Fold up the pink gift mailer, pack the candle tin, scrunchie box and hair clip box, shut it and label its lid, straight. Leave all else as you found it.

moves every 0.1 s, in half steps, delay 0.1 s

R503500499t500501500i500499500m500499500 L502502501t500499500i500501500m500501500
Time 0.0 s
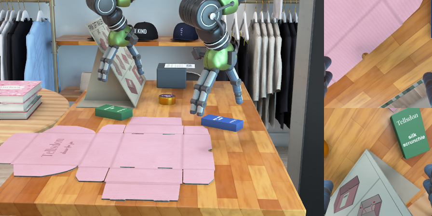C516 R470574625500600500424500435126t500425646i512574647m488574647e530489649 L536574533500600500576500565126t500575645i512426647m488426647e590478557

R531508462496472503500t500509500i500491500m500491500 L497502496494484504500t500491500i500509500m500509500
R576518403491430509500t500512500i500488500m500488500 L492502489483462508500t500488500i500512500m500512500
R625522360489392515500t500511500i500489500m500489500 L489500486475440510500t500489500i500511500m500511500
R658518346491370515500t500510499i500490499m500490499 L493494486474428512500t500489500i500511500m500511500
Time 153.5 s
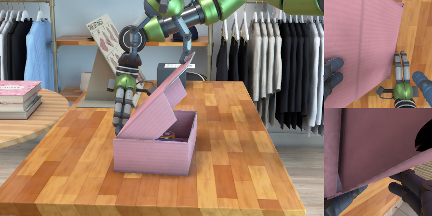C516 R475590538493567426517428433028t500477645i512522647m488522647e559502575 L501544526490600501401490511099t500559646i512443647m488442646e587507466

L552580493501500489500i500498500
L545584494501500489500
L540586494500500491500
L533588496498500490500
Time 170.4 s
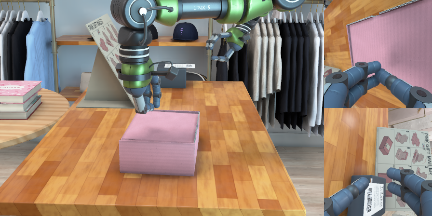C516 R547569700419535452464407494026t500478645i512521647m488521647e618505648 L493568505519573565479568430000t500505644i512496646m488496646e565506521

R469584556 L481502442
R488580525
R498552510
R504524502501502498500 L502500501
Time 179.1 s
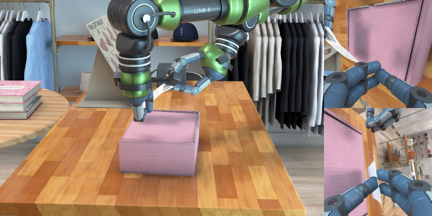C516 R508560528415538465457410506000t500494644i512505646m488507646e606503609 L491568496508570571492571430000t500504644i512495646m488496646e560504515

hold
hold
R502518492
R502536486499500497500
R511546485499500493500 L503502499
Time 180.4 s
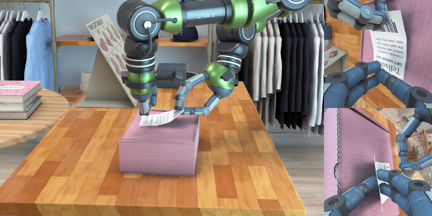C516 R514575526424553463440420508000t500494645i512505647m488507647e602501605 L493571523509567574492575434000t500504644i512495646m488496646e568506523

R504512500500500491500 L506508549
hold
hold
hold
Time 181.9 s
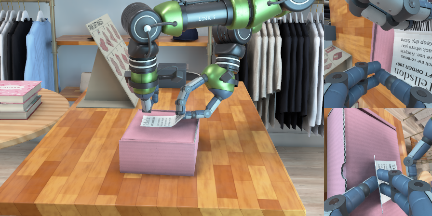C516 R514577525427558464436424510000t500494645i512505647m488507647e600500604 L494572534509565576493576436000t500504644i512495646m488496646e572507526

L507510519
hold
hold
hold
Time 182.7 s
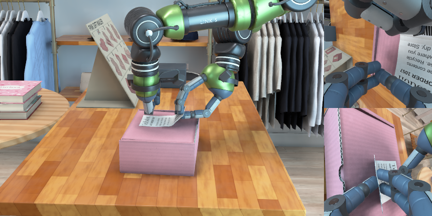C516 R514577525426559467435425512000t500493645i512506647m488507647e600500603 L495575537509564576493577436000t500504644i512495646m488496646e573507526

Rt500497500i500504500m500504500 L502526501
Rt500495500i500505500m500505500 L504526502
R502500501t500491500i500508500m500506500 L504524502
Rt500491500 L502522501
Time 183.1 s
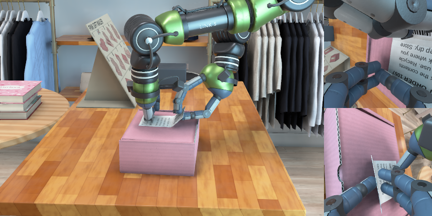C516 R513577525426559468435425512004t500489645i512510647m488511647e599499603 L495579537509564576493577436000t500504644i512495646m488496646e572507526

Rt500492500 L502516501
Rt500495500 L502514501
L502514501t500501500
hold
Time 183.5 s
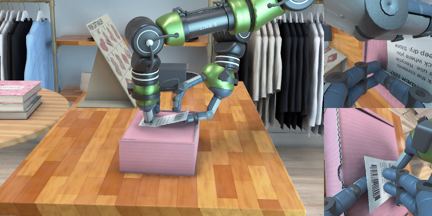C516 R514577525426559468435425512017t500481646i512515647m488515647e599499603 L495580537508565575492576435000t500502644i512495646m488496646e571507526

Rt500501500
L503514504
Rt500502500 Li500502499m500502499
Rt500502500
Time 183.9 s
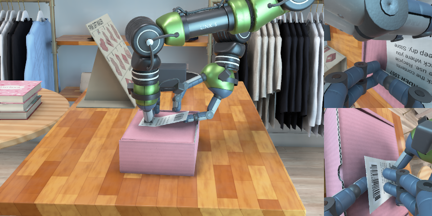C516 R514577525426559468435425512017t500481645i512515647m488515647e599499602 L495580537508566575493575434000t500502643i512494647m488495647e572507526

Rt500502500 L503514504
Rt500502500 Lt500503500
L503516504
hold
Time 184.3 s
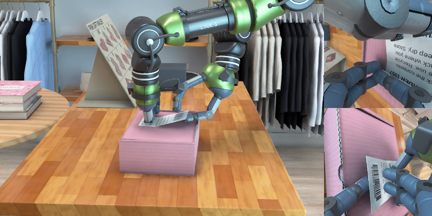C516 R514577525426559468435425512015t500483645i512515647m488515647e599499602 L495580537508566575492575434000t500501643i512494646m488495647e572507526

Rt500501500
Li500502499m500502499
hold
hold
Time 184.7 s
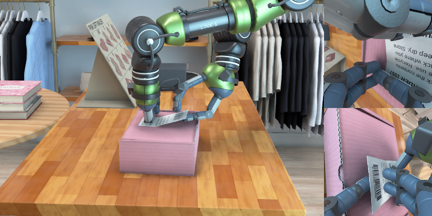C516 R514577525426559468435425512014t500484645i512515647m488515647e599499602 L495580537507567574492575434000t500501643i512494646m488495646e572507526

hold
Lt500504501
R496506500 L504516502
hold
hold
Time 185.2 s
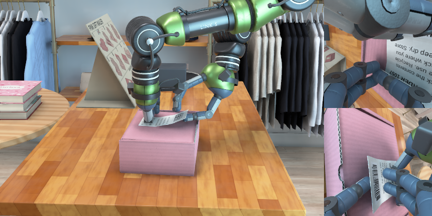C516 R514577525426559468435425512014t500484645i512515647m488515647e599499602 L495580537507567574492575434000t500501643i512494646m488494646e572507526

R496504498 Lm500502500
hold
hold
Lm500502499
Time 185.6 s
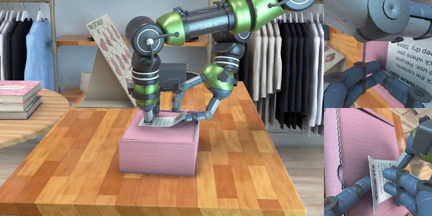C516 R513577525426559468435425512013t500484645i512515647m488515647e598499602 L495580537507567574492575434000t500501643i512494646m488494647e572507526

R501502498 Lt500505500
R508502497t500499500 Li500502499
R511502496
R511502496
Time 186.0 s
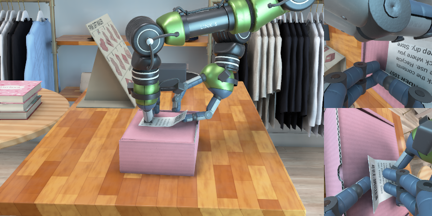C516 R514577525426559468435425512014t500483646i512515647m488515647e599499602 L495580537507567574492574434000t500501643i512494646m488494647e572507526

R509500495
hold
Rt500501499 Lt500505501
Lm500501500
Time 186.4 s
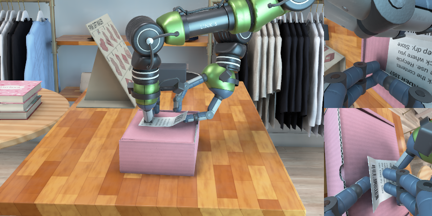C516 R514577525426559468435425513015t500483646i512515647m488515647e599499602 L495580537507567574493574433000t500501643i512494646m488494647e572507526

R504502497 L504514502i500501500
R495504497t500501499 L504510502
R487504499 L504502502
R487504500t500501500 L504490500
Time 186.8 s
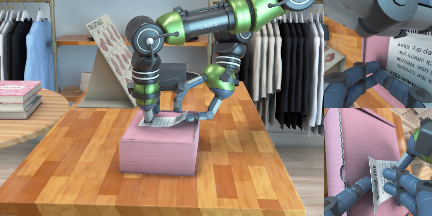C516 R514577525426559468435425512013t500484645i512515647m488515647e599499602 L495580537507567574492574434000t500502643i512494646m488494647e572507526

L504480500
Rt500499501 L507480499
R500502500 L509488500i500501500
L513506501t500492496i500507497m500507497
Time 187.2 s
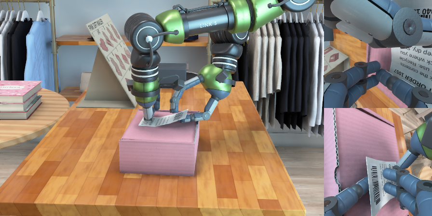C516 R512577525426559468435425512013t500485645i512515647m488515647e598499602 L495578537509565576493576436000t500506644i512495646m488495647e573507526

L508518502t500484491i500514493m500514493
L504524502t500483490i500515493m500515492
L502522501t500490495i500509496m500508496
R500502500 L502516501t500498499i500503499m500502499
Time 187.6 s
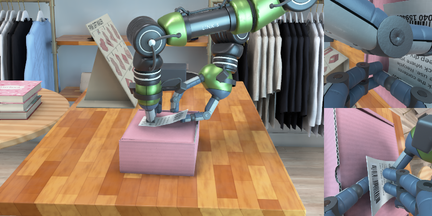C516 R512577525426559468435425512013t500484645i512515647m488515647e598499602 L496580537509564576493577436000t500501641i512498645m488498645e573507526

L502514501t500505502i500498501m500498501
L502514501
L502514501i500499500
L502516501
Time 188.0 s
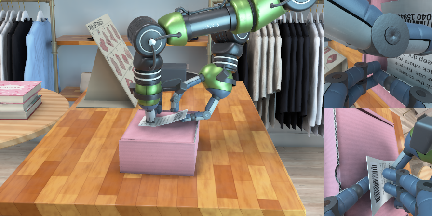C516 R513577525426559468435425512013t500484645i512515647m488515647e598498602 L496580537508566575493575435000t500502642i512495646m488495647e573507526

hold
hold
hold
hold
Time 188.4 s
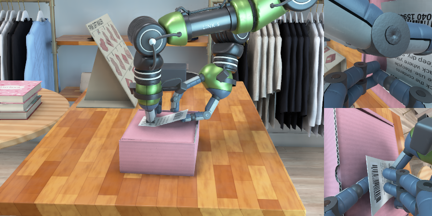C516 R513577525426559468435425512013t500484645i512515647m488515647e598498602 L496580537508566574493575434000t500501642i512494646m488495647e573507526

L504516502m500501500
hold
Lt500505501
Lm500501499
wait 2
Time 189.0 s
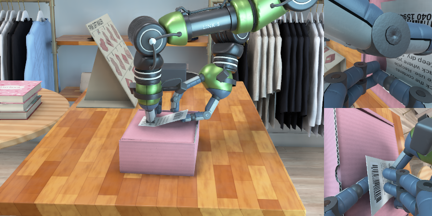C516 R513577525426559468435425512013t500484645i512515647m488515647e598498602 L496580537507567574492574434000t500501642i512494646m488494647e573507526

R508502497499498497500t500491501i500508500m500508500 L496514505
R517502497t500483501i500516500m500517500 L489512506
R527502504t500483500i500517500m500517500 L481510507m500501500
R530502512500500500500t500487500 L479510508507502499500
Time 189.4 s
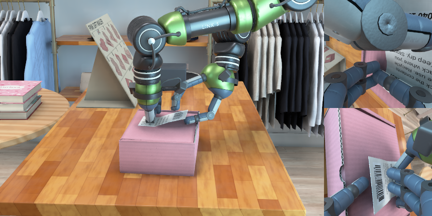C516 R514577525427559467434426512031t500476646i512524647m488524647e599499602 L495580537508567574493574434000t500501642i512494646m488494646e573507526

R540506528t500489500 L481510507
R549504543t500489500 L491510505
R561502564t500488500 L503512504
R568498585t500487501 L517512501
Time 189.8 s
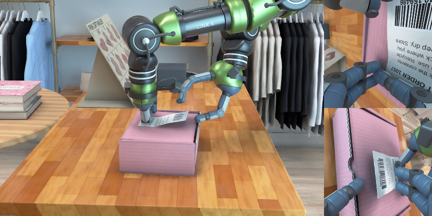C516 R520576529426559467434426513044t500472644i512533647m488533647e604502607 L493580537508567574493575434000t500502642i512494646m488495647e570507526

R571488608t500487501 L535512501
R566472624t500499501 L554514499i500501500
R562462637t500505500 L570514497
R556452641 L580514495
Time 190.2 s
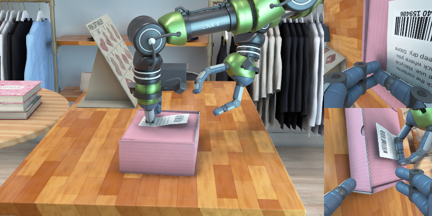C516 R531573547427560467434426512055t500461646i512533647m488533647e619507623 L497580537508567574492575434000t500502642i512494646m488495647e573507527

R545448625 L584514495
R535448605 L581516496
R525450589 L572516496
R519452577 L562516496
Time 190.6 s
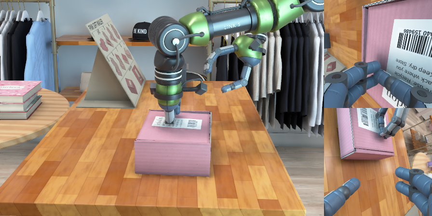C516 R539564567427560466434426512050t500465645i512533647m488533647e635507637 L509580535508567574491575434000t500503642i512495646m488495647e584507529

R513468552 L546514501t500503501
R508484526 L530512507i500501499
R503496508 L518498522
L510488536m500501499
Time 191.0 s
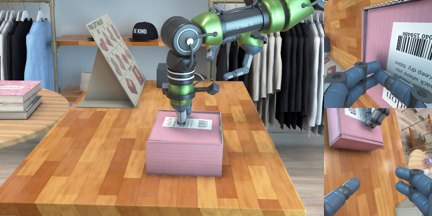C516 R541559576427560467434426512050t500465645i512533647m488533647e643505640 L514580535508567574491574434000t500503642i512495646m488495647e590507531

L498498541i500501500
L488512536
L472520527m500501500
L457518517t500501501
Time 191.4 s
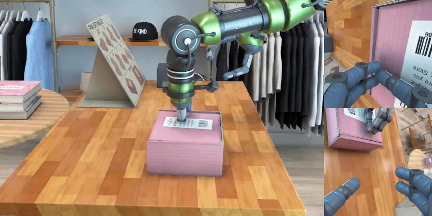C516 R541558576427560467434426512050t500465645i512533647m488533647e644505641 L514580541509565575493576435000t500504643i512495646m488495646e591507531

L440516516
L425514514
L416512514
L417512512
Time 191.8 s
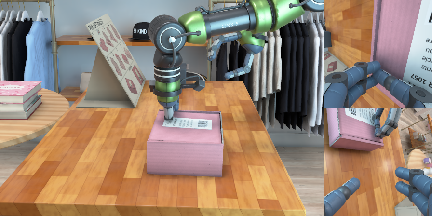C516 R542558576427559467434426512050t500465645i512533647m488533647e644505641 L505580543508566574493575434000t500502643i512495646m488495647e584507529

L431510510
L451506506
L473472492
L487436472t500499499i500505498m500505498
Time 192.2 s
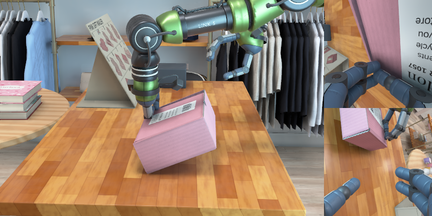C516 R541559576427560467434426512050t500465645i512533647m488533647e643505641 L494580544508566575493575434000t500503643i512495646m488495647e573507527

L493424430502500501500t500489494i500511495m500512494
L495440392497500501500t500481488i500516491m500518490
L495460365496500500500
L492470353495502502500t500483490
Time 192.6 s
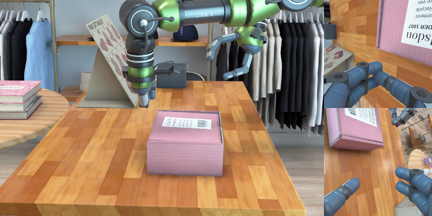C516 R541558576427560467434426512050t500465645i512533647m488533647e643505641 L492569532508566575493575435000t500501641i512498645m488498645e571507526

L492476348496502500500m500515492
L490476347493500501500t500487493i500511494m500513493
L492476346t500493497i500507497m500508496
L492476346493500501500t500499500i500502499m500503499
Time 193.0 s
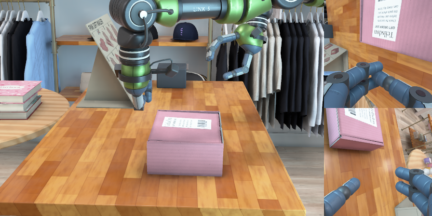C516 R540559576427560467434426512050t500465645i512533647m488533647e643505641 L490565507508568573492574433000t500500641i512498645m488499645e564505519

L492476346493502501500t500505502i500497501m500498501
L492476357493502501500
L496484399
L500492447
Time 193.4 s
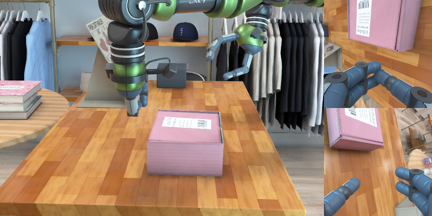C516 R541559576427560467434426512050t500465645i512533647m488533647e644505641 L489560482508570571492572431000t500503642i512495646m488497646e555501508

hold
hold
hold
L502500501
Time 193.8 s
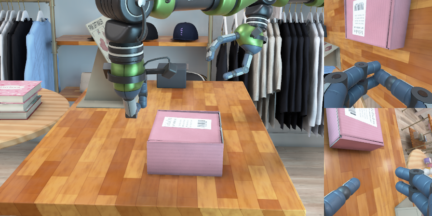C516 R541559576427560467434426512050t500465645i512533647m488533647e644505641 L489560477508571570491571430000t500503643i512495646m488497646e552499505

hold
R503502499 Lt500502501
R504502500 L501502498
hold
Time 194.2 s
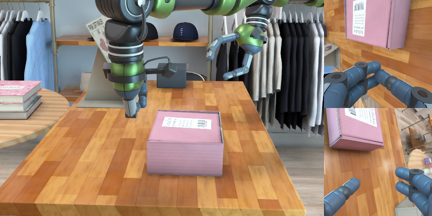C516 R541559576427560467434426512050t500465645i512533647m488533647e644505641 L488560477508571570491571430000t500504643i512495646m488497646e552499504

R505502503 L502502501
Lm500499500
hold
hold
R512522466506494507500t500504500i500495500m500495500 L515508538
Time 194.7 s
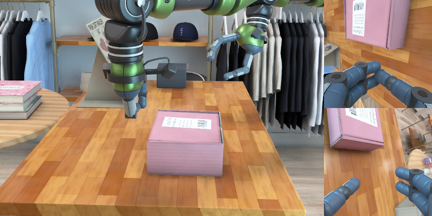C516 R541559576427560467434426512050t500465645i512533647m488533647e644505641 L488560477508571570491571430000t500504643i512495646m488496646e552499504

R521544431513488515500t500512500i500488500m500487500 L530514578503498499500i500501500
R530562403519482520500t500512500i500487500 L541518610505498498500
R533566396521480521500t500512500i500489500m500492500 L544518618
R533566392521478521500t500505500m500494500 L544518618506500501500
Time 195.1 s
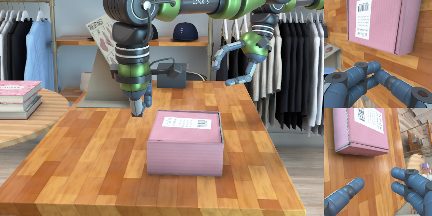C516 R543564567425557467438421504033t500474646i512524647m488524647e639506642 L492562487508570571492572431000t500504643i512495646m488496646e558502511

R533568392521478521500t500502499i500497499m500497499 L545520616507500499500
R531570395521480521500t500508497i500493497m500491497 L545520616507500499500
R524574405519480520500t500502500i500499500m500499500 L544520618507500499500
R505586432514486513500 L542524617506500501500
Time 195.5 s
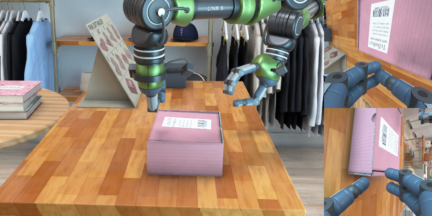C516 R548575549422552465449415487020t500480645i512518646m488518646e629507635 L499565507508568573493574433000t500504643i512496646m488496646e569506521

R486592460 L540530613506500501500
R474572485 L530548605
R472542498t500499500 L521562592
R479516503 L512552563m500501500
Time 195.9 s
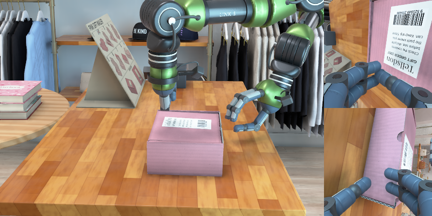C516 R547589540421549463456413479019t500481645i512518647m488518647e622507623 L505569526508565575493576435000t500504643i512496646m488496646e580507528

L507532532
hold
Lt500501501
hold
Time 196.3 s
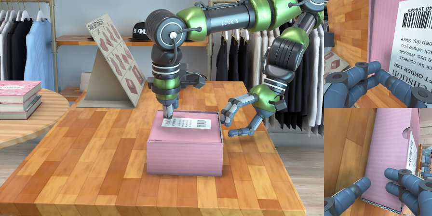C516 R544591540421549463455413479020t500481645i512518647m488518647e620507621 L506576534508565575493576435000t500504643i512496646m488496646e583507529

L502500501
hold
Rm500501500 L502502505
L503504517500498500500
L504508529
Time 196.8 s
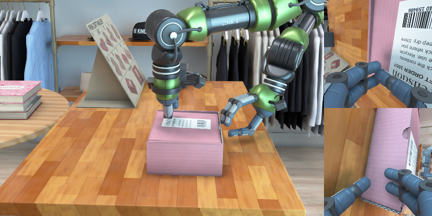C516 R544591540421549463455413479020t500481645i512518647m488518647e620507621 L506576534508565576493576435000t500504643i512496646m488496646e583507529

L505514531
Rm500501500 L506522525
L504528515
L504528506
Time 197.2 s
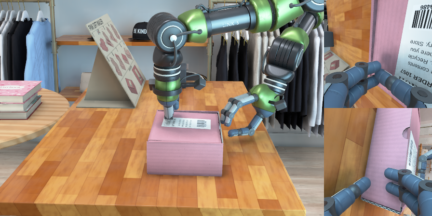C516 R544591540421549463455413479020t500481645i512518647m488518647e620507621 L507578538508565576493576435000t500504643i512496646m488496646e584507529

L505522503
L515516500
Rm500499500 L538516500
L561516498
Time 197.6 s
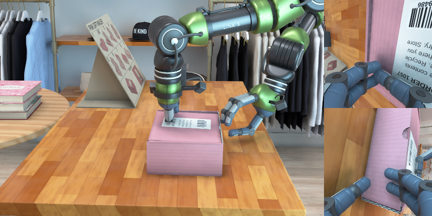C516 R544591540421549463455413479020t500481645i512518647m488519647e620507621 L507580539507566574492575434000t500502643i512495646m488495647e584507529

L584516495
L595516496
Rm500501500 L599514496506498496500
L594514498
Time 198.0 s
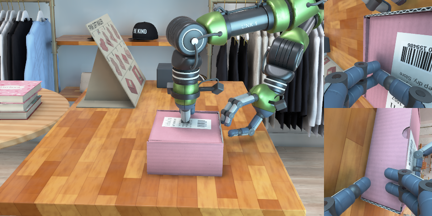C516 R544591540421549463455413479020t500481645i512518647m488518646e620507621 L518581537507567574492574433000t500502643i512495646m488495647e593507532

L572514498
L548512501
hold
hold
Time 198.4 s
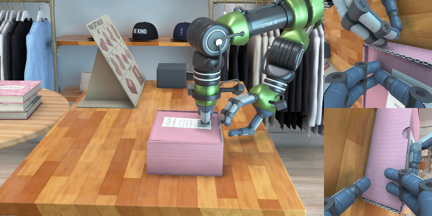C516 R544591540421549463455413479020t500481645i512518647m488518646e620507621 L529581536507567574492574433000t500502643i512495646m488495647e602505536

hold
hold
hold
hold
hold
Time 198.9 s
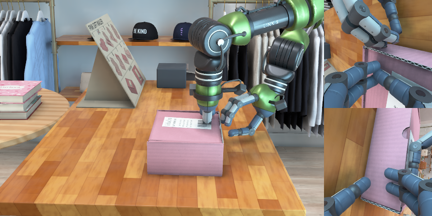C516 R544591540421549463455413479020t500481645i512518647m488518646e620507621 L529581536507567574493574434000t500502643i512495646m488495647e603505537

Lm500501499
L507504508
L506490516
L507486528
L504494535t500502500m500501500
L504510533
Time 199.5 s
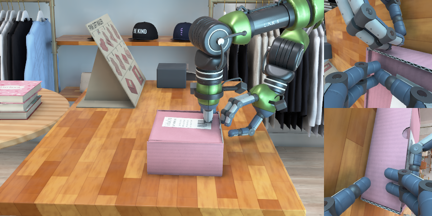C516 R544591540421549463455413479020t500481645i512518647m488518646e620507621 L530580538508566575493575435000t500504643i512495646m488495646e604505537

Rm500500501 L503522521
L498522510
L489518506
L471516506t500502501
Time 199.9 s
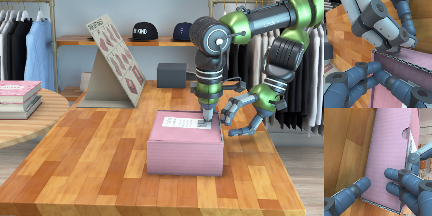C516 R544590540421549463455413479020t500481645i512518647m488518647e620507621 L530581542507566575494575434000t500503643i512495646m488496647e605504536

L445514509
Rm500500499 L422512510
L413510512
L411510511
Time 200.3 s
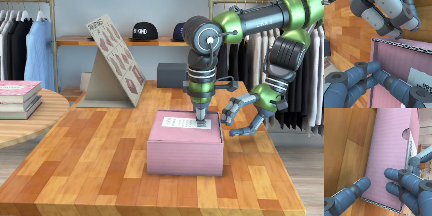C516 R545590540421549463456413479020t500481645i512518647m488518647e620507621 L524581543507567574494574433000t500502643i512495646m488495647e600505533

L415510511m500502499
L428510502
L451510486
L471510467
